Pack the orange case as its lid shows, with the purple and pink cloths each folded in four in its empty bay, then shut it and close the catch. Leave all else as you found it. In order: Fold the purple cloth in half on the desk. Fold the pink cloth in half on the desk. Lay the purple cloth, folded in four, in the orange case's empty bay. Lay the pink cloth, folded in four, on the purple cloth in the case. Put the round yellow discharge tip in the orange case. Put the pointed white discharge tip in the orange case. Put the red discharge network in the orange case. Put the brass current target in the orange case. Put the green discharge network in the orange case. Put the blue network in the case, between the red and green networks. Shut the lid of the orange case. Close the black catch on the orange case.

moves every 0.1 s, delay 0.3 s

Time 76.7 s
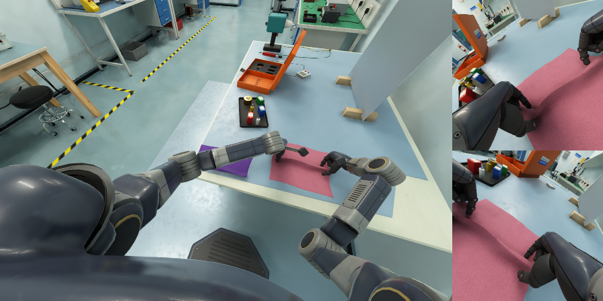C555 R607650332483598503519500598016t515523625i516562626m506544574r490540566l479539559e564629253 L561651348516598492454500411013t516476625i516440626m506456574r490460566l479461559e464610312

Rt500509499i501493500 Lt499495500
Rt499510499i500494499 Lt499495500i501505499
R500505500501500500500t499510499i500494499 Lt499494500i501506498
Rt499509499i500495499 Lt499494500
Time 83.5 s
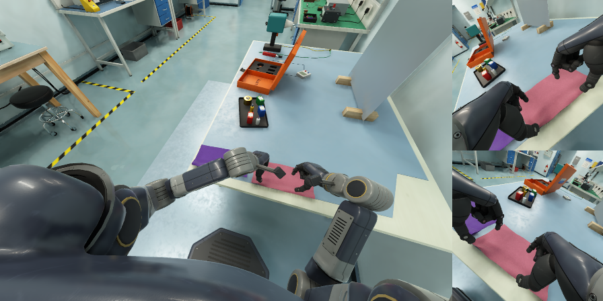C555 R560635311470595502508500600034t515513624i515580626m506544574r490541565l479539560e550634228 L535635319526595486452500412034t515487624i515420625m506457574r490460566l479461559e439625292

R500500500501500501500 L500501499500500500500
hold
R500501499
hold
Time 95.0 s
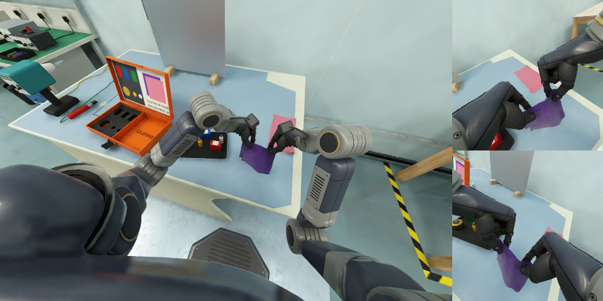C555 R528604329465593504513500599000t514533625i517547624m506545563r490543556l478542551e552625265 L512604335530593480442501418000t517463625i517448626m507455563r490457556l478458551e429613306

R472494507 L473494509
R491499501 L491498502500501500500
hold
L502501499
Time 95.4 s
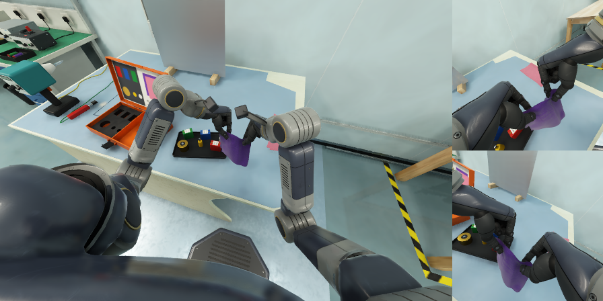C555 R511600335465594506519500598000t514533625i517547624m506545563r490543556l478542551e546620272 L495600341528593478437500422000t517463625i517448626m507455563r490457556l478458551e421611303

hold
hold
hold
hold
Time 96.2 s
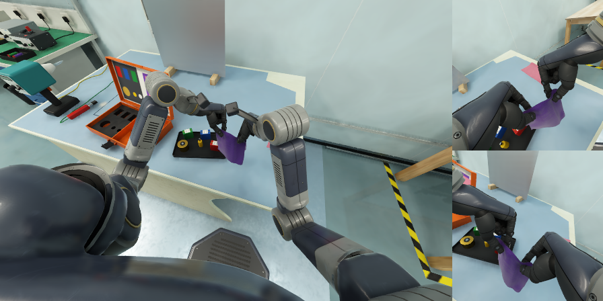C555 R510600335465593507519500598000t514533625i517547624m506545563r490543556l478542551e545620272 L494600341528593477437500423000t517463625i517448626m507455563r490457556l478458551e421611304

hold
hold
hold
B500502500
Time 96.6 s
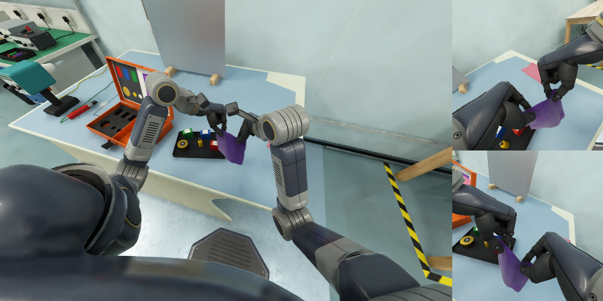C555 R510600335465593507519500598000t514533625i517547624m506545563r490543556l478542551e545620272 L495600341528593477437500423000t517463625i517448626m507455563r490457556l478458551e421611304

B500506499
B499512499
B498520500
B498528500
B498535499
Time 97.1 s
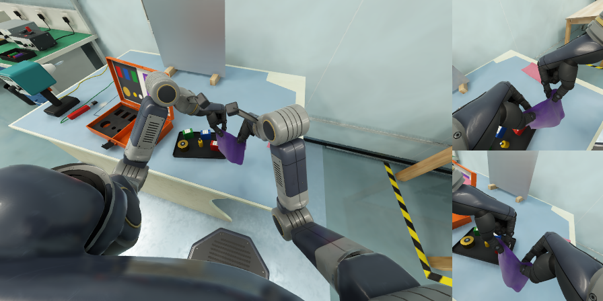C555 R510600335465593507519500598000t514533625i517547624m506545563r490543556l478542551e544620272 L494600341528593478437500423000t517463625i517448626m507455563r490457556l478458551e420611304

B498540499
R500501500500501500500 B497545499
B497551498
B496556498
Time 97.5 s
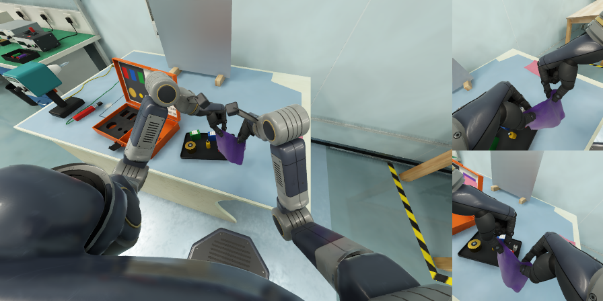C555 R510600335465593507519500598000t514533625i517547624m506545563r490543556l478542551e545620272 L494600341528593478437500423000t517463625i517448626m507455563r490457556l478458551e421611304

B496559499
B496561499
B496564498
B496565498
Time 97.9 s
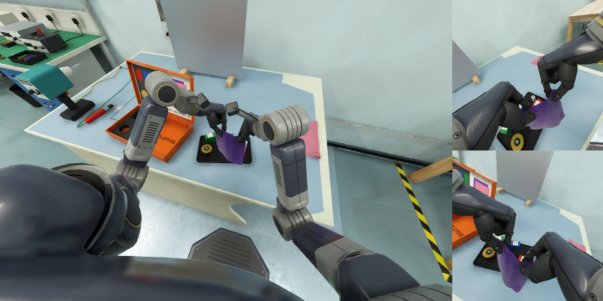C555 R510600335465593507520500598000t514533625i517547624m506545563r490543556l478542551e542620273 L494600341528593478437500423000t517463625i517448626m507455563r490457556l478458551e418611304

R499500499 B496566498
B496565498
B496564498
B496562499
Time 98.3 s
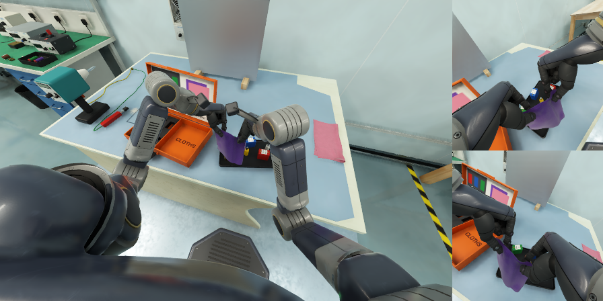C555 R510600335465593507520500598000t514533625i517547624m506545563r490543556l478542551e542620273 L495600341528593478437500423000t517463625i517448626m507455563r490457556l478458551e418611304

B496559499
B496555499
B497551499
B497547498
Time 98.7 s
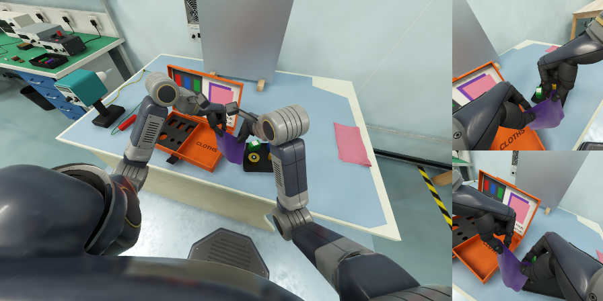C555 R510600335465593507520500598000t514533625i517547624m506545563r490543556l478542551e546620272 L495600341528593477437500423000t517463625i517448626m507455563r490457556l478458551e421611303

B498541499
B498534499
B498527499
B498520499
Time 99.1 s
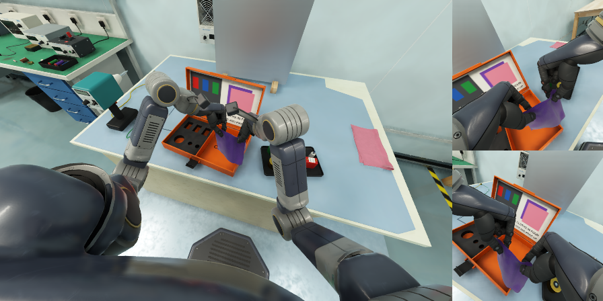C555 R510600335465593507520500598000t514533625i517547624m506545563r490543556l478542551e546620272 L495600341528593477437500423000t517463625i517448626m507455563r490457556l478458551e422611303

B499513500
B500506500
hold
hold
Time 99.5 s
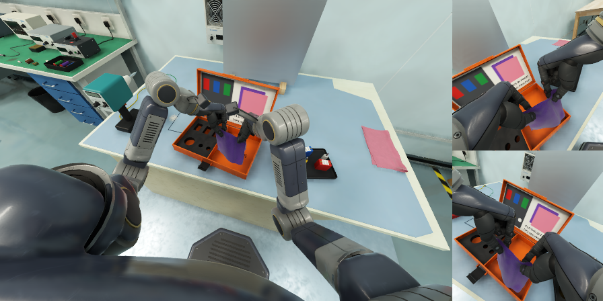C555 R510600335465593507520500598000t514533625i517547624m506545563r490543556l478542551e545620272 L495600341528593477437500423000t517463625i517448626m507455563r490457556l478458551e421611304

hold
hold
hold
hold
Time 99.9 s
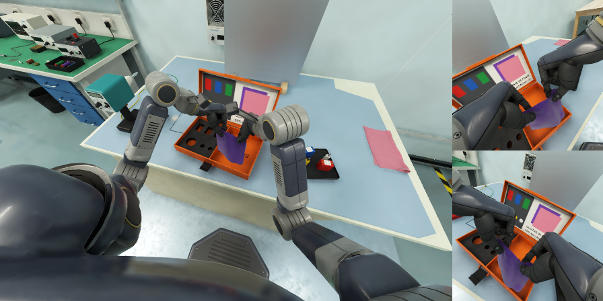C555 R510600335465593507520500598000t514533625i517547624m506545563r490543556l478542551e545620272 L494600341528593477437500423000t517463625i517448626m507455563r490457556l478458551e421611304

hold
hold
hold
hold
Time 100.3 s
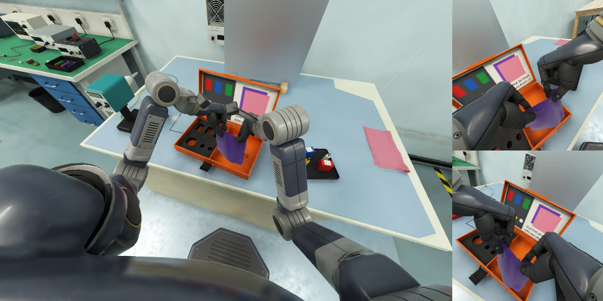C555 R510600335465593507520500598000t514533625i517547624m506545563r490543556l478542551e545620272 L494600341528593477437500423000t517463625i517448626m507455563r490457556l478458551e421611304

hold
hold
hold
hold
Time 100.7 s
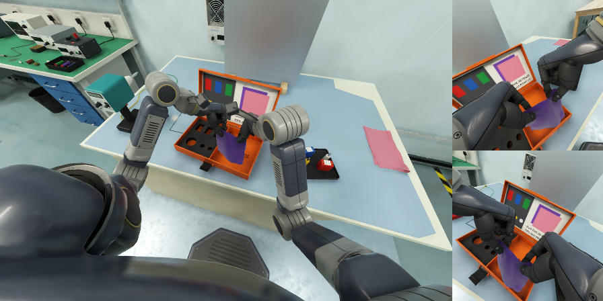C555 R510600335465593507520500598000t514533625i517547624m506545563r490543556l478542551e545620272 L494600341528593477437500423000t517463625i517448626m507455563r490457556l478458551e421611304

hold
hold
hold
hold
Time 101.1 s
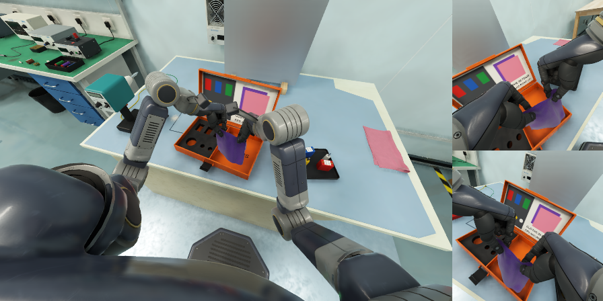C555 R510600335465593507520500598000t514533625i517547624m506545563r490543556l478542551e545620272 L494600341528593477437500423000t517463625i517448626m507455563r490457556l478458551e421611304

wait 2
R494511483 L494511483
R488521468 L488521468
R486526463 L486526463
R488529468 L488529467
R494536483 L495535483
R502539500 L502538500
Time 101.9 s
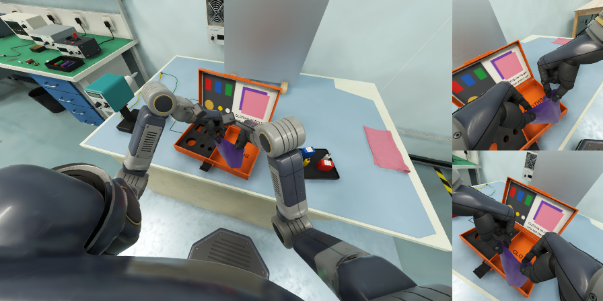C555 R506607325465593507520500598000t514533625i517547624m506545563r490543556l478542551e546626262 L490608331528593478437501422000t517463625i517448626m507455563r490457556l478458551e422620290

R510533519 L510533520e507505490
R516524534 L516524534
R520518542 L519518541
R521516543 L520515543
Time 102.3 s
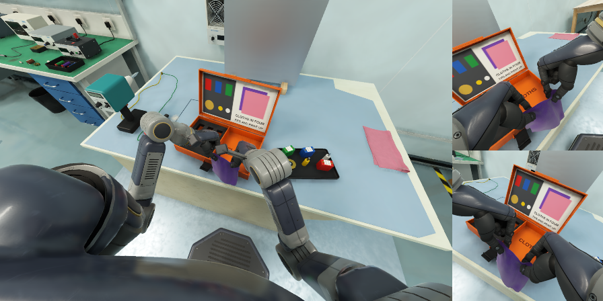C554 R506622324465593507520500598000t514533625i517547624m506545563r490543556l478542551e549631249 L491622331528593477437500423000t517463625i517448626m507455563r490457556l478458551e428628276

R520516540 L520516542
R519518538 L519518540
R518520537 L518519538
R517522535 L517521536e505489524
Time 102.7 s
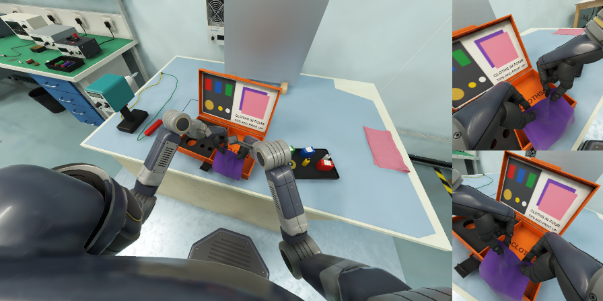C555 R514629340465593507520501598000t514533625i517547624m506545563r490543556l478542551e550629254 L498629346527593477436499423000t517463625i517448626m507455563r490457556l478458551e427623289

R515522531 L515521532e506490520
R513521527 L514520527e508491517
R511520523 L512519524
R509518518 L510517520
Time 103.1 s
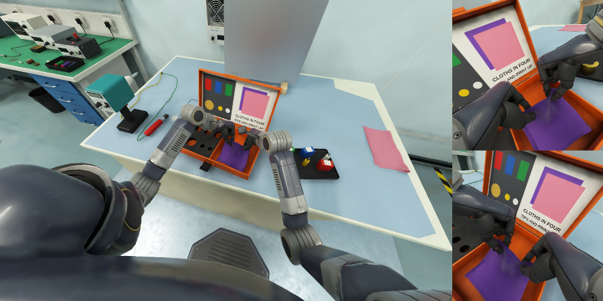C555 R521638356465593506520501598000t514533625i517547624m506545563r490543556l478542551e552627260 L506639362527593477436499423000t517463625i517448626m507455563r490457556l478458551e430618299

R506511511 L506509512
hold
hold
hold
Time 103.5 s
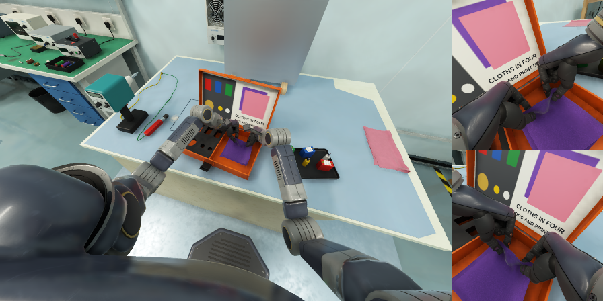C555 R526647366465593507520500598000t514533625i517547624m506545563r490543556l478542551e552625263 L510647372527593477436500423000t517463625i517448626m507455563r490457556l478458551e433616304

hold
hold
hold
L501500499
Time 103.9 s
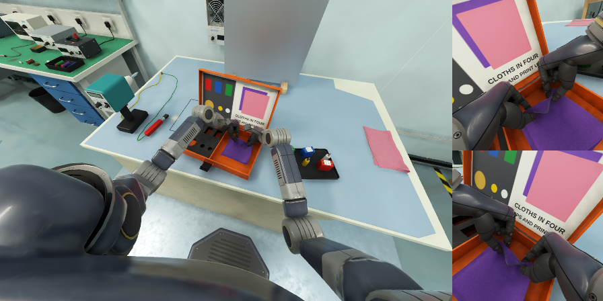C555 R526647366465593507520500598000t514533625i517547624m506545563r490543556l478542551e552625263 L510647372528593477437500423000t517463625i517448626m507455563r490457556l478458551e433616304

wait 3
R500500499t502518495i503487494m500500501r499500501 L500499499t500483494i503516494m500500501r499500501l500500501
R500498499t501503498i500505500m500499505r500499504l501499503 L500498499t499499498i500498499m500501505r500500503l501501503
R500495499t501486500i498526502m500498508r500498509l501498507 L500495500t498517499i498479500m500499507r500502508l501502507
R500489499t500479500i498530501m500500506r500499506l500498505 L500489499t498522499i498473500m500501509r500502505l500502505
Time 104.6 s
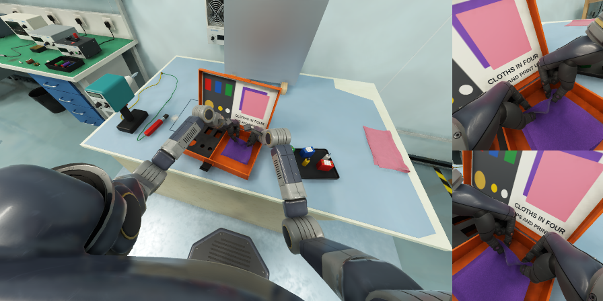C555 R526647366465593507520500598000t514533625i517548624m506545563r490543556l478542551e552625263 L511647372528593477437500423000t517463625i517448626m507455563r490457556l478458551e433616304

R500472499t500479501i499527500m500500503 L500472498t499521500i499473498m500501507r500501503
R501458497t500490500i500512499m500500502r500500502l500500502 L502458496t500511500i500486499r500500502l500500502
R509461484500498500500m500500504 L509461483500498500500
R518473471500497500500 L518474469500497500500r500500502
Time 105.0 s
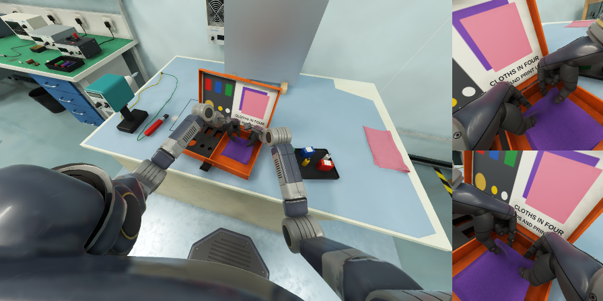C555 R526640366465593507520500598029t515516625i515577626m506544570r490541563l478539557e552624265 L511640372528593478437500423028t515483624i515424626m507457573r490459562l478461557e433614306

R525487461500496500500r500499501l501500501 L524487459500497500500r500500502l501500501e503508493
R527496456500496500500m500500501r500499501 L527496455500496500500e505511489
R528501455499496500500 L527501454499496500500
R528502455499495500500 L527501453499496500500l500500501
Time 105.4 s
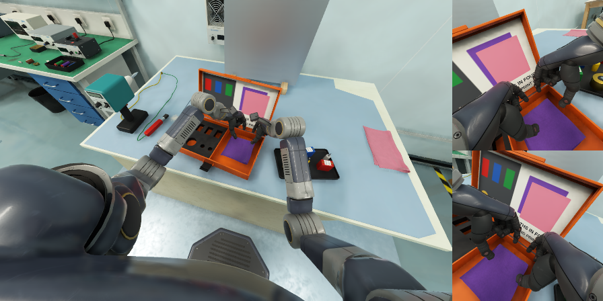C555 R533627355465593507516499599034t515513625i515581625m506544574r490541565l479540559e555626263 L517627361529593479440501420034t515487624i515419625m507457574r490459565l478460559e433615306

R528502455499495500500 L527501453500496500500
R528502455500495500500 L527501454500496500500
R528502455500495500500 L526501454500496500500
R526502458499496500500 L525501457500497500500e515504497
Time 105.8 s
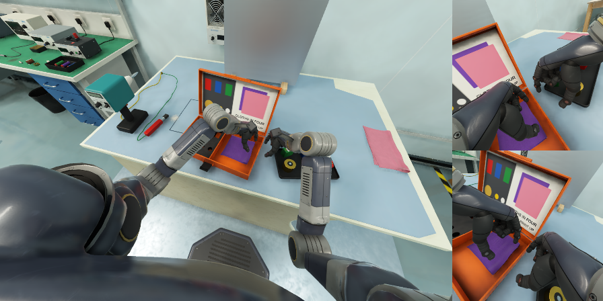C555 R545627335464593504510500599034t515513625i515581625m506544574r490540566l479539559e556631249 L529627341530593481445500416034t515487624i515419625m507457574r490459566l479461560e438620300

R516501474499497500500 L515501473500498500500
R505501491 L504500491
hold
hold
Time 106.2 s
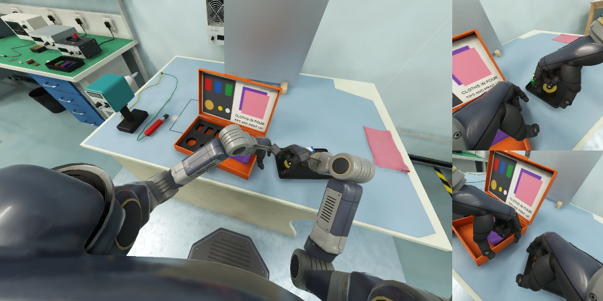C554 R555627320464593502505499600034t515513625i515581625m506544574r490540566l479539559e555633240 L539627324531594483449501414034t515487624i515419625m507457574r490459566l479461560e444623298

R500501499 L500501500
B500496500
R500501499 B501489500
B503480500
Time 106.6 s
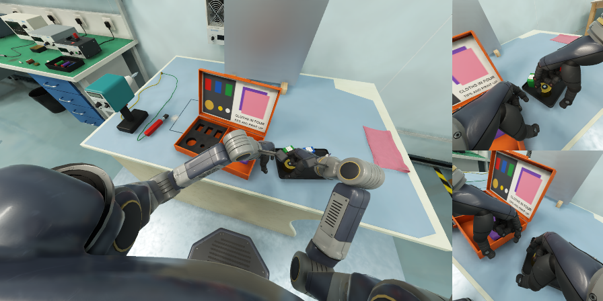C555 R555627319464593502504500600034t515513625i515581625m506544574r490540566l479539559e555633239 L539627324531593482449500414034t515487624i515419625m507457574r490459566l479461560e444622298

B504472500
B504465500
B504459500
B505453501
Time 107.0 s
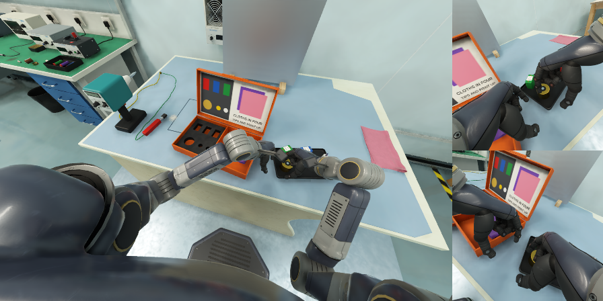C555 R555627319464593501504500600034t515513625i515581625m506544574r490540566l479539559e558633239 L539627324531593482449500414034t515487624i515419625m507457574r490459566l479461560e447622298

B506447501
L501501499 B507442500
B507437500
B508435501
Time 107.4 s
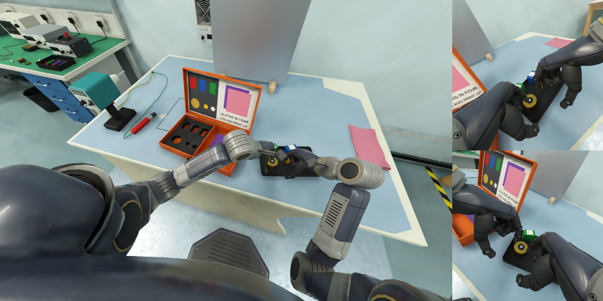C555 R555627319464593501504500600034t515513625i515581625m506544574r490540566l479539559e555633240 L539627324531593482449500414034t515487624i515419625m507457574r490459566l479461560e444623298

B508433501
B508432500
B508431500
B508432500
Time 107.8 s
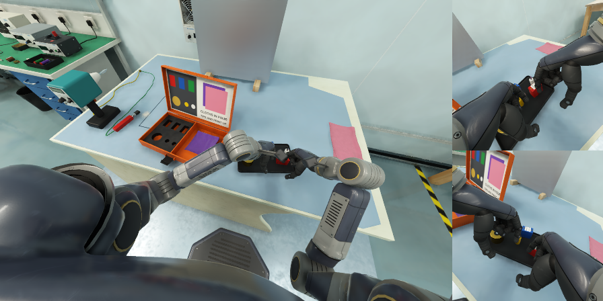C555 R555627319464593501504500600034t515513625i515581625m506544574r490540566l479539559e559633239 L539627324531593482449500414034t515487624i515419625m507457574r490459566l479461560e448623297

B507433501
B507436501
B507439500
B507443500
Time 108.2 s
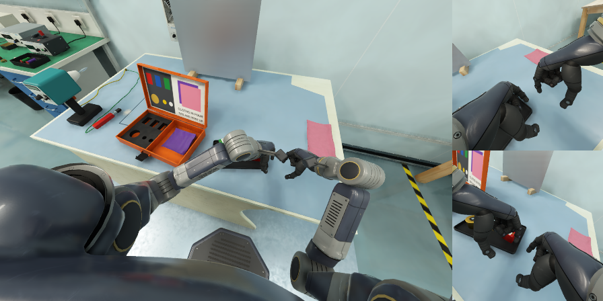C555 R555627319464593501504500600034t515513625i515581625m506544574r490540566l479539559e558633239 L539627324531593482449500414034t515487624i515419625m507457574r490459566l479461560e448622297

B506447501
B506453501
B505459500
B504466500
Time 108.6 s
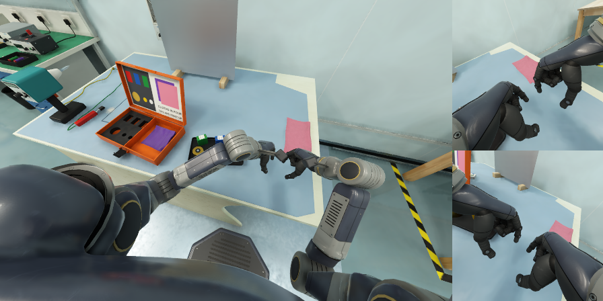C555 R555627319464593501504500600034t515513625i515581625m506544574r490540566l479539559e557633239 L539627324531594482449500414034t515487624i515419625m507457574r490459566l479461560e447622297

B503473500
B502481500
B501489500
hold
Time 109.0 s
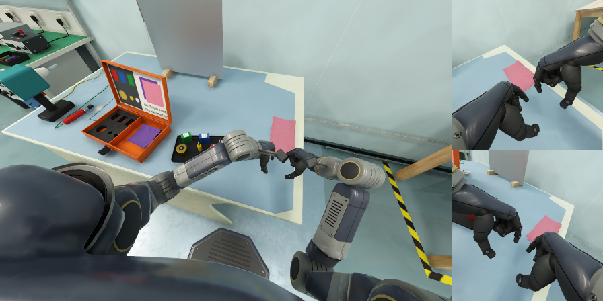C555 R555627319464593501504500600034t515513625i515581625m506544574r490540566l479539559e554633239 L539627324531594482449500414034t515487624i515419625m507457574r490459566l479461560e444622298

hold
hold
hold
hold
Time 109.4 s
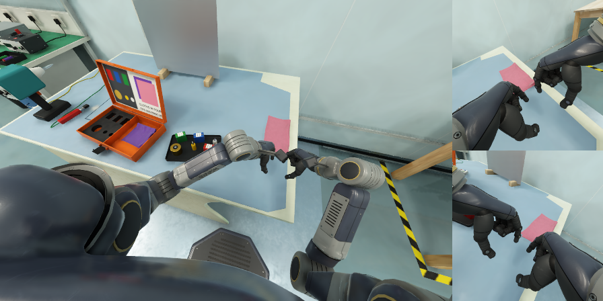C555 R555627319464593501504500600034t515513625i515581625m506544574r490540566l479539559e555633239 L539627324531594482449500414034t515487624i515419625m507457574r490459566l479461560e444622298

R506502518 L506502518
R511503538 L511503538
R514504547 L514504546
R515503546 L514503546
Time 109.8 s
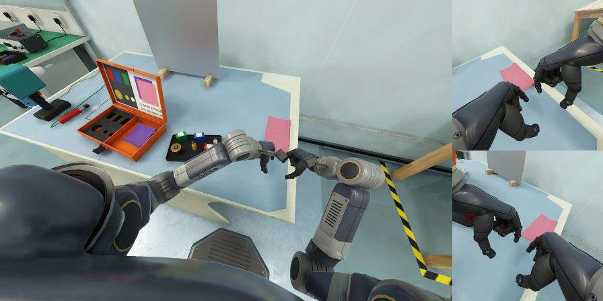C554 R556628323464593502504500600034t515513625i515581625m506544574r490540566l479539559e556632242 L540628327531594482449500414034t515487624i515419625m507457574r490459566l479461560e445621300

R514502544 L514502544e510480523
R513503544 L514502544e511479522
R514504544 L513503545e514480520
R514503544 L513504544e516480518
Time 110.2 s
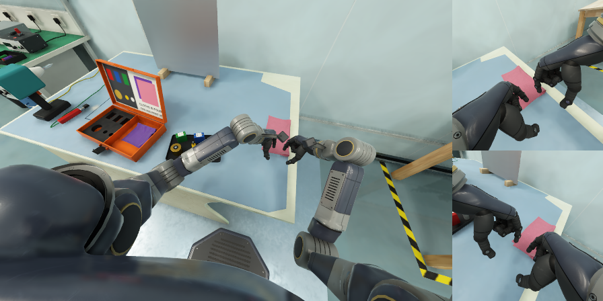C555 R562629340464593501504501600034t515513625i515581625m506544574r490540566l479539559e562627257 L546629345530593482449500414034t515487624i515419625m507457574r490459566l479461560e449614310

R514503545 L514503544
R514503545 L514503544
R514505544 L513505544
R513508542 L513508542
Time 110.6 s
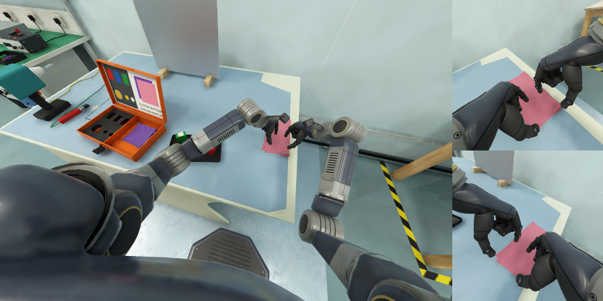C555 R569630362464593501504501600034t515513625i515581625m506544574r490540566l479539559e566619271 L553630367530593482449500414034t515487624i515419625m507457574r490459566l479461560e457604318

R510517532 L510517532
R506525520 L506525520
R503520510 L502521510
R501511504 L501511504
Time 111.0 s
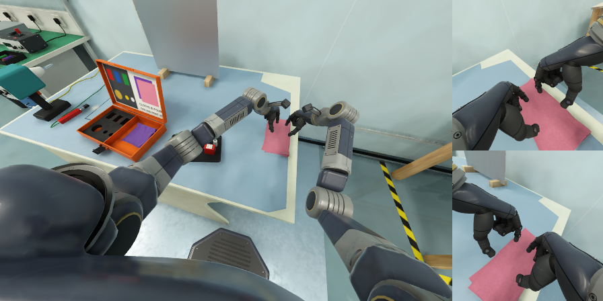C555 R574634380464593500503501600034t515513625i515581625m506544574r490540566l479539559e570607282 L558634385531593481449500414034t515487624i515419625m507457574r490459566l479461560e468595322

L500505500
hold
R500501499
hold
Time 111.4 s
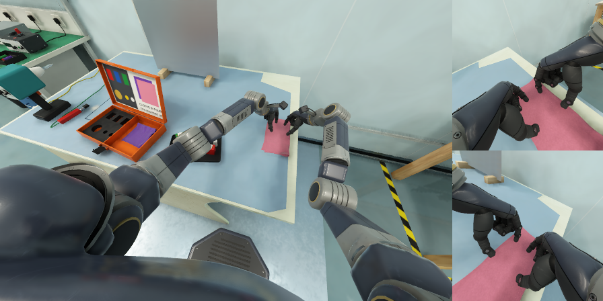C555 R575640383464593501504500600034t515513625i515581625m506544574r490540566l479539559e570606284 L559640388531593482449500414034t515487624i515419625m507457574r490459566l479461560e472594321

hold
hold
hold
R499499499 L499500499
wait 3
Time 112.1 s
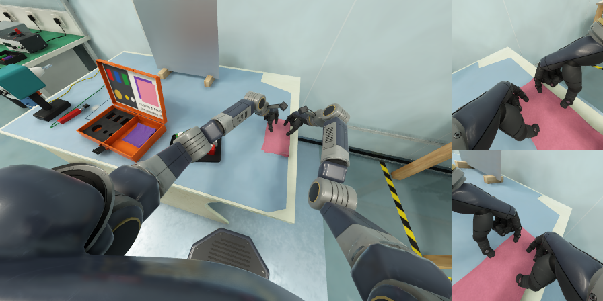C555 R575640383464593502504500600034t515513625i515581625m506544574r490540566l479539559e570606284 L559640388531593482449500414034t515487624i515419625m507457574r490459566l479461560e472594321

R500511498 L499511498
R500522497 L499521496499499500500
R500525497 L500524497
R500520499 L500520499
R499514499 L499514499
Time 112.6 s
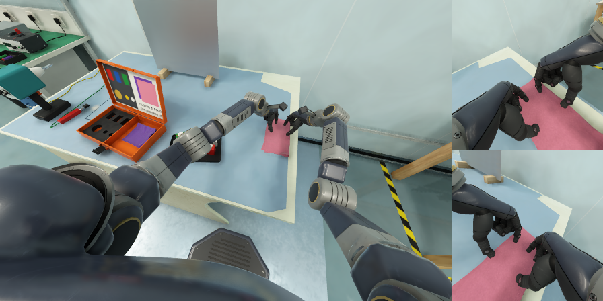C555 R575643383464593501504500600034t515513625i515581625m506544574r490540566l479539559e570607283 L559643387531593482449500414034t515487624i515419625m507457574r490459566l479461560e472596320

R499507499 L499508499
R499504499500499499500
hold
Ri499499500
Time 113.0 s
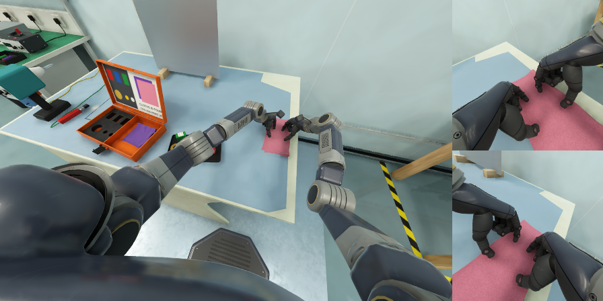C555 R575650382464593502504500600034t515513625i515581625m506544574r490540566l479539559e570608282 L559651387531593481450499413034t515487624i515419625m507457574r490459566l479461560e474596319

Lt500499500
Rt499504500i499496500 Lt500496500i500504500
Rt500505500i500495500 L500502499t500495500i500505500
R500503498i500495500 L500503499
Rt499505500i500495500 Lt500496500i500505500
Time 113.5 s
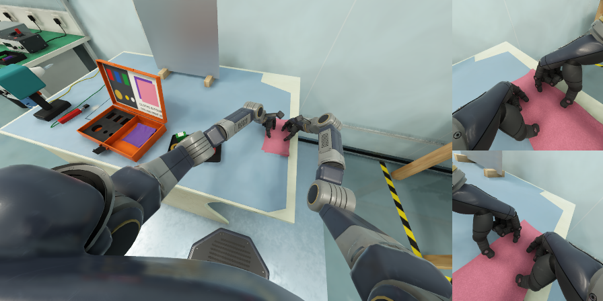C555 R575650383465594502503500600034t515513625i515580625m506544574r490540566l479539559e570607283 L559651387531593481450499413033t515487624i515420626m507457574r490459566l479461560e474596319

R499503499t499504500i500495500 Lt499496500i499505500
Rt499505500i500495500 Lt499496500i499505500
Ri500495500 Lt499495500i500506500
Rt500506500i500494500 Lt499495500i500506500
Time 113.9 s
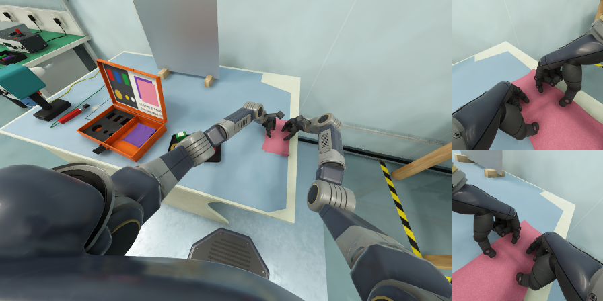C555 R575650383465594502503500600028t516517625i515575626m506544574r490540566l479539559e570607283 L559651387531593481450499413027t516483625i515426626m507457574r490459566l479461560e474596319

Ri500494500 Lt499495500i500506500
Rt500506500i500494500 Lt499495500i500507500
Rt499506499i499494499 Lt499494500i500507500
Rt499506499i500493499 Lt499494499i500508499
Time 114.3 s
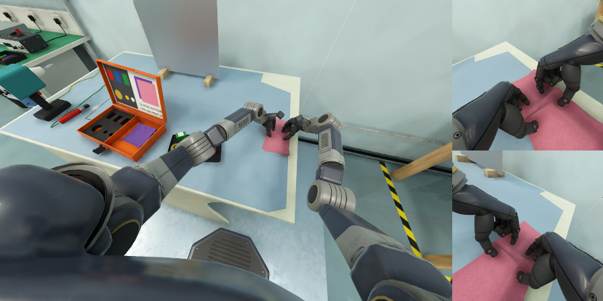C555 R575650383465594502503500600022t516520625i515571626m506544574r490540566l479539559e570607283 L559651387531593481450499413022t516480625i515430626m507457574r490459566l479461560e474596319

Rt499506500i500494500 Lt499494499i500508499
Lt499494500i501508500
Rt499505500i500495500 Lt499496500i501506500
Rt499506500i500493500 Lt499496500i501507500
